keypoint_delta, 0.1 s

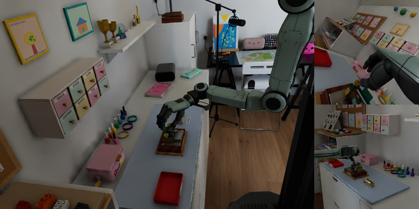R -32 654 920, -53 80 -29, -70 -60 -39, 34, tips 20 30 149, 31 83 150, 8 83 150, -13 49 80. Camera 1658, -6 49 87, 99 12 0

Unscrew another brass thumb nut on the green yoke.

R509507503483492494481478497t500500500i499500500m500500500r500500500
